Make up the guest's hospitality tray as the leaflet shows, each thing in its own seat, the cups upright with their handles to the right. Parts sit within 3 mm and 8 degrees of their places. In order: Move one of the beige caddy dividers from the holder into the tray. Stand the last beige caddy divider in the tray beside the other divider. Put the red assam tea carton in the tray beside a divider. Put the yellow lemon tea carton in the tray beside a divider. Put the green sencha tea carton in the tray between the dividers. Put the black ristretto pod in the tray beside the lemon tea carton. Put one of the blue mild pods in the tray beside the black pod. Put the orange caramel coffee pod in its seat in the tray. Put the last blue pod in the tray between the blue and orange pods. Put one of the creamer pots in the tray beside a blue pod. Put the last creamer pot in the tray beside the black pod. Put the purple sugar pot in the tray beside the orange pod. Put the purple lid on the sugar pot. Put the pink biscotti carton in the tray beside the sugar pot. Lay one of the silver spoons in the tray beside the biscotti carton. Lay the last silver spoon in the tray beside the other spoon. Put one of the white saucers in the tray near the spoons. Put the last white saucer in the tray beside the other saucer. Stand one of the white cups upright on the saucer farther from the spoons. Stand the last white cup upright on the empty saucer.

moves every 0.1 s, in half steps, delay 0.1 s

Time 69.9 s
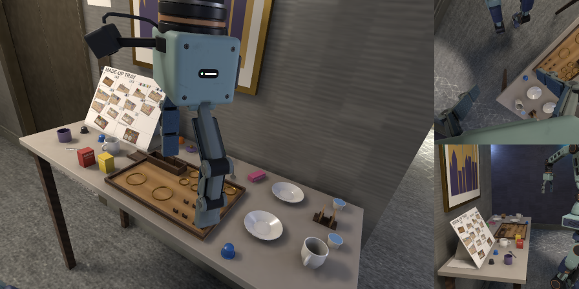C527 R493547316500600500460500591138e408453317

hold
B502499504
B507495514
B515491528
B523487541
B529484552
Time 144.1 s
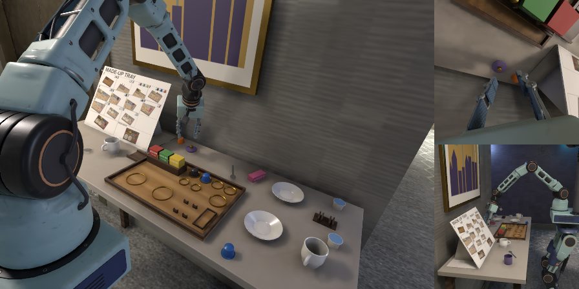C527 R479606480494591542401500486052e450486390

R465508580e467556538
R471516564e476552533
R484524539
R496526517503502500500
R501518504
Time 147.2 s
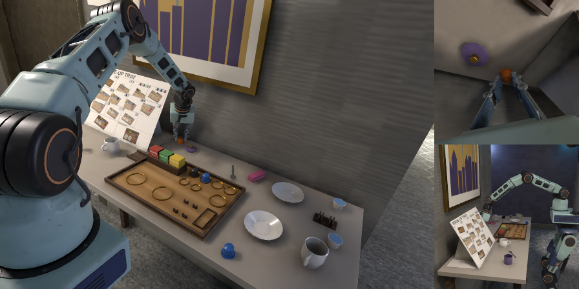C527 R471620498495590542401500487026e444507402

R502462496
R512452478
R526456457
R543468434
R552482418e533446462
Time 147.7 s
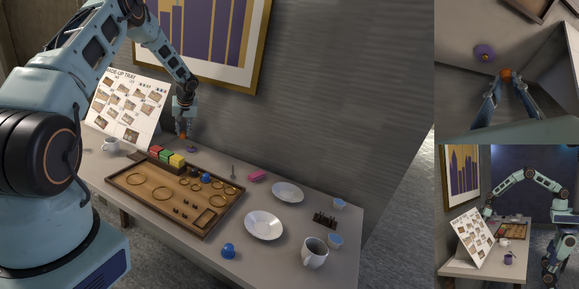C527 R475610491495590543401501487026e445498398

R557492411499498501500e540452461
R557498411
R560500408
R557502408
R555500409
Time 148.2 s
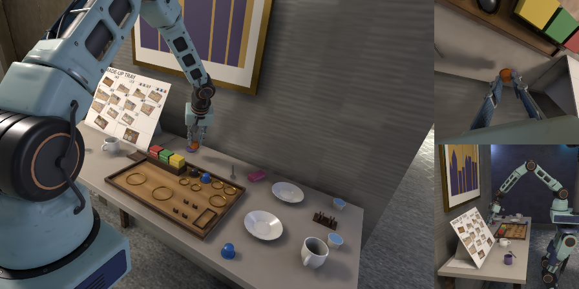C527 R491608466494590543401500486026e458484386

R558500406e545474457
R558500409499498501500e542478459
R558502409e542482459
R557502411e540482458
R557502408e537486458
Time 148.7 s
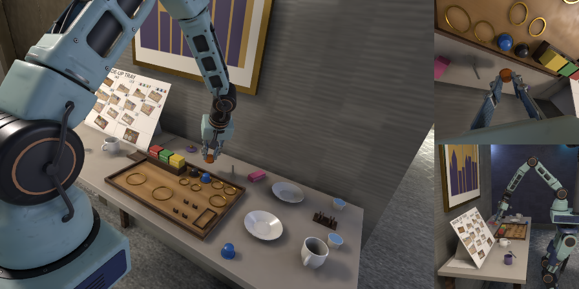C527 R506609441494590542401500485026e470477374

R558502406e536488459
R557504411500498500500e536492465
R550512422e535500471
R543520434
R528524456
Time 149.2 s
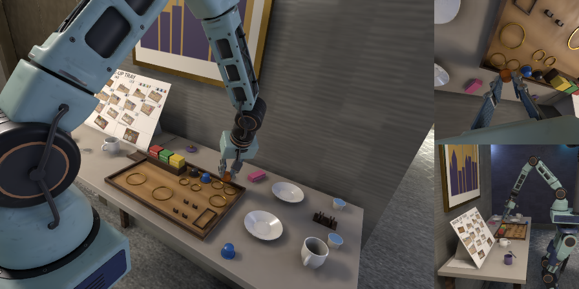C527 R522611415493590543401500484026e483475362

R515524475
R506516489
hold
hold
hold
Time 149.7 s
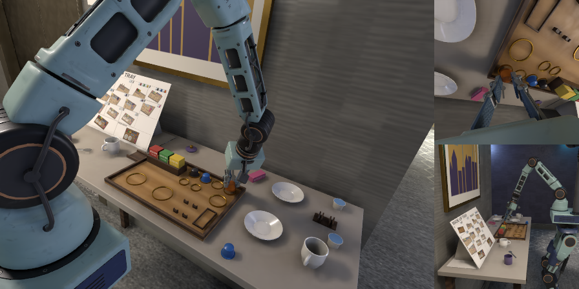C527 R524614412493590542401500484026e486477361

R500508503499498499500
R500516503500494500500
R500516503500482500500
R504510502500470500500
R504506502500464500500
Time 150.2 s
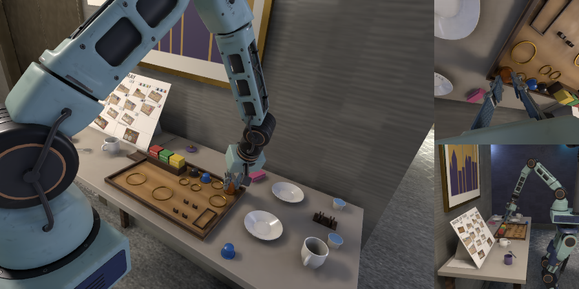C527 R524617412490591541403500474026e488479362

R503506500500466500500
R503504500500478500500
hold
R500500500
hold
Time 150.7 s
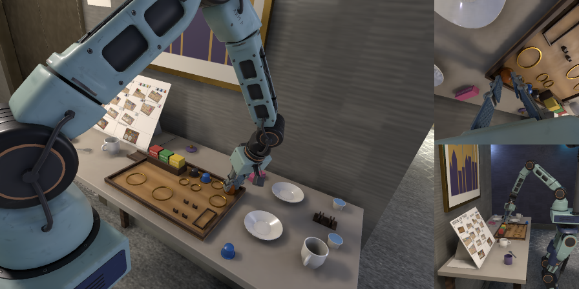C527 R524618413481591538410500456026e492483364

R500500500500500500511
hold
hold
hold
R500498500
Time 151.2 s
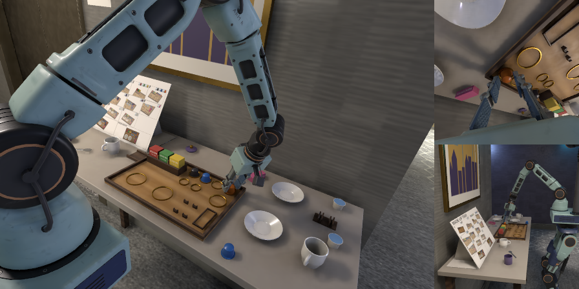C527 R524618413481591538410500456037e492483364

R500484500
R499468499500500500515
R499460490499504499500
R497464479496508498500
R496476455490516495500
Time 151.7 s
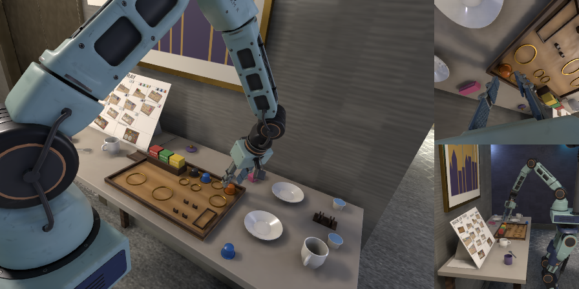C527 R524611411483591538409501458049e488479362

R495490432485524495500e462466488
R493498418483526496500e464470490
R493502415482526495500
R493502412482528495500
R491500413480528496500
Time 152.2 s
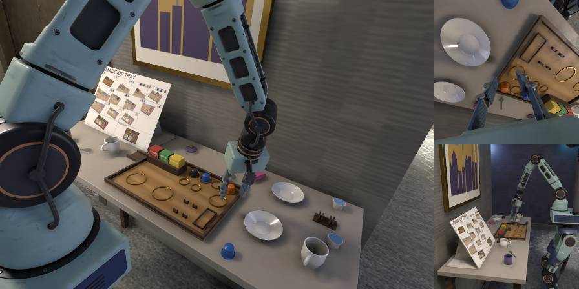C527 R522609391495596527402500479052e479470358

R491502413480528499500
R493502415480528499500
R494502413480528499500
R493500415480528502500e478498512
R494504427483524502500e486504518
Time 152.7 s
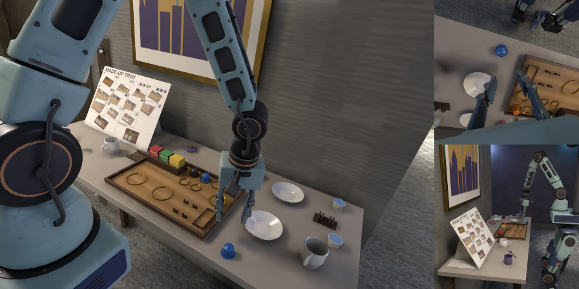C527 R520609367501599511400501506052e472466355

R493508439486520502500
R495514459489516502500
R498518477491510502500
R500512492494504500500
R500504497
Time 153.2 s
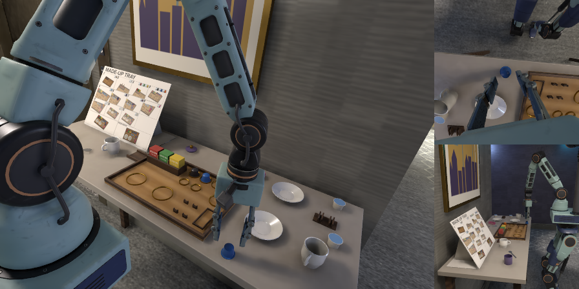C527 R519612355500600500402500521052e472467359

hold
hold
R503514500
R504526502501500501500
R504532502
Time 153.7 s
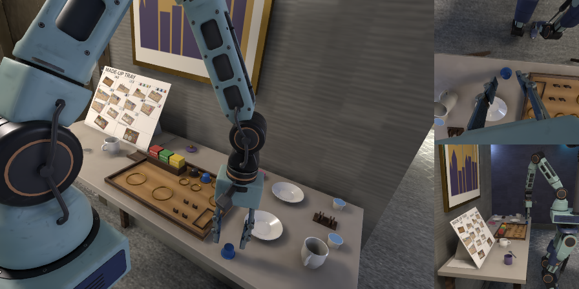C527 R519615355500600500402500521052e474469361

R503530500
R500524500
R500518500
R500508500
hold
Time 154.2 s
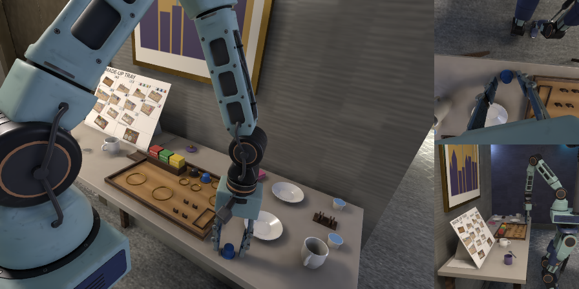C527 R519621355500600500402500521052e480472361

hold
R500500500500500500472
hold
hold
hold
hold
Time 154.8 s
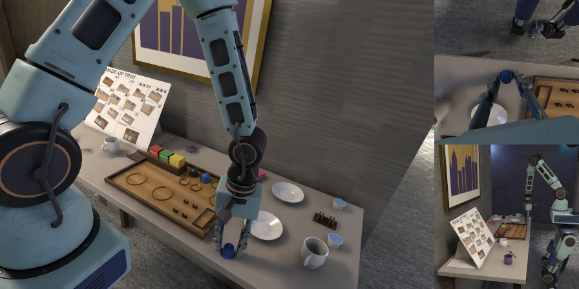C527 R519621355500600500402500521033e480472361

hold
hold
R500500500500500500496
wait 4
R500484500
R500466503
R498454515500502500500
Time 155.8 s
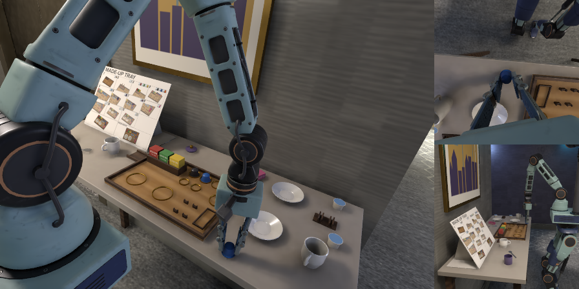C527 R519619355500600501402500521027e478472361

R496454534499506501500
R493462563499506501500e445494529
R490474584500506500500e449504539
R490484596500508500500e457512542
R488494597500508500500
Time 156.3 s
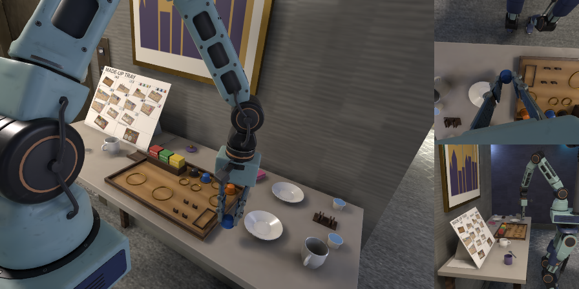C527 R518608370500600500404500526027e465468366

R490498601500508500500
R490500599500508500500
R490500599503508500500
R491502600503508500500
R491506597501508499500
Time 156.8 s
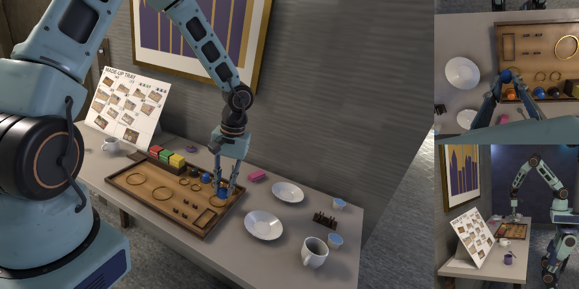C527 R515608398500600500406500534027e457475377

R490512593501508499500e481538542
R489518580503506500500e487538539
R493522566503504500500
R495526542503504500500
R498524521
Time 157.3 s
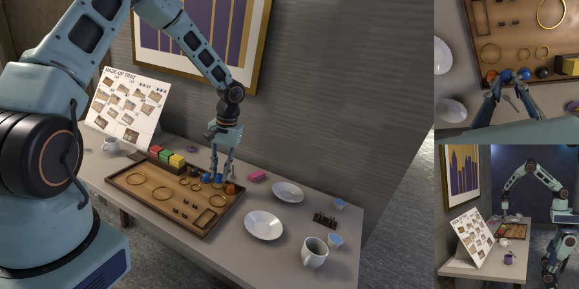C527 R513612420500600500408500540027e453485388

R501514507
R501504501500500500500
R500500500
hold
hold
R501510499500502500500
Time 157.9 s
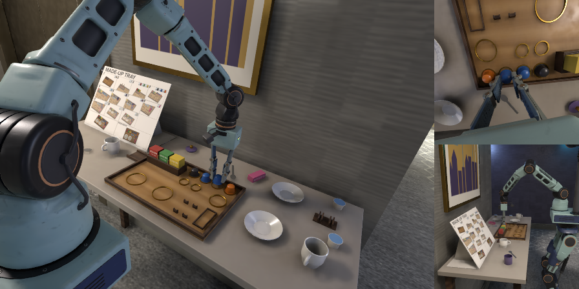C527 R513615422500600500409500540027e453488390

R501518499500506500500
R501516499500518500500
R500508500500532500500
R500506500500538500500
R500506500500534500500
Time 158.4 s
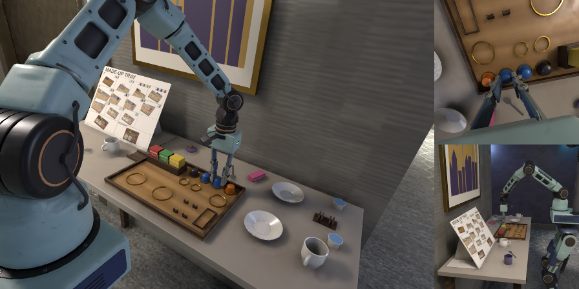C527 R513618421500600500415500553027e453490392

R500504500500520500500
hold
hold
R500500500500500500511
hold
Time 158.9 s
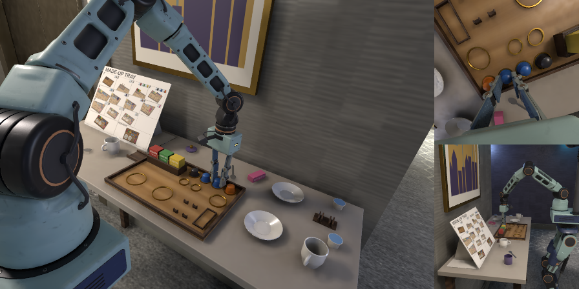C527 R513619421500600500425500566027e453491393

hold
hold
R500498500
R500482500
R500464500
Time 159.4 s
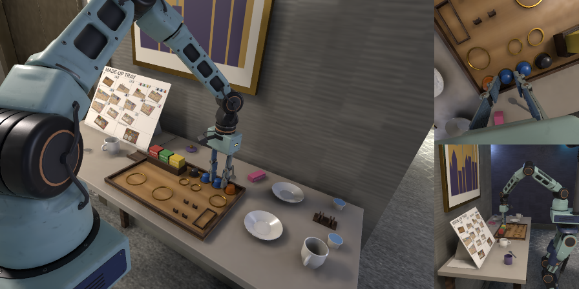C527 R513619421500600500425500566038e452491393

R504450499501502499500e484478485
R514446498503502497519
R544462495504504496500
R578482488506508495500
R598496483507510493500
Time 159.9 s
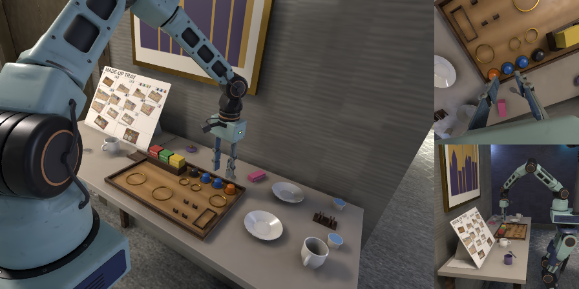C527 R518607421502600503426500567049e451486389

R604498484509512492500
R604500484509512489500e554520500
R605500485509510489500e554522500
R603500485509510489500e555522496
R608498482509510489500e558524493
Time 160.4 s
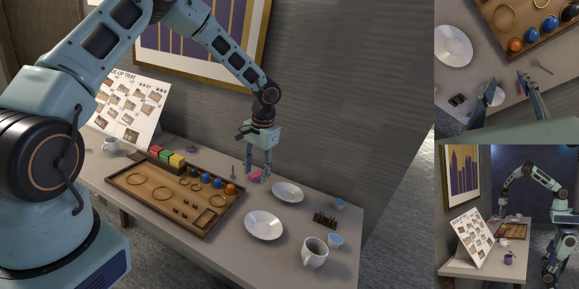C527 R545607416510599509433500574057e467490388

R607500484509510489500
R605500485509512489500
R606500482508512488500
R603500485506510489500
R605500485506510489500
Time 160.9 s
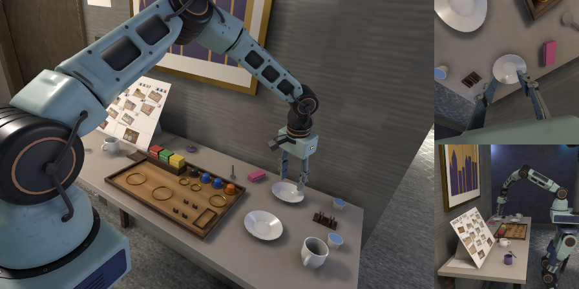C527 R575606411521597515441500581057e483498385

R607500484508510488500e556542481
R604498484508510488500e553546481
R600498485508510488500e553548478
R590508486506510489500
R571516489508508490500
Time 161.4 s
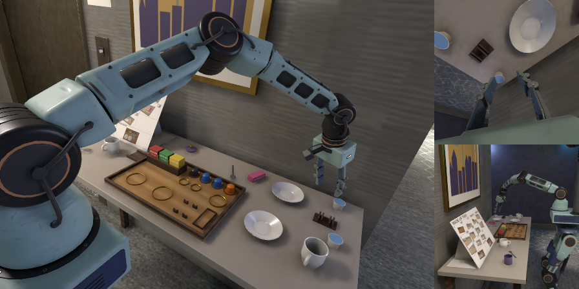C527 R606607406532593518450500587057e502514378

R544524495506506492500
R518528499503504494500
R504518502502502496500
hold
hold
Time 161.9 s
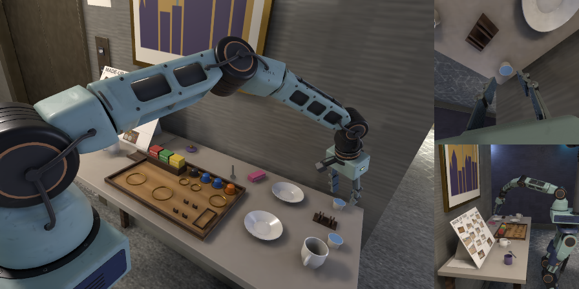C527 R614612405537591520454500589057e506519377

hold
R500512506
R500524506
R500528503
R499526501
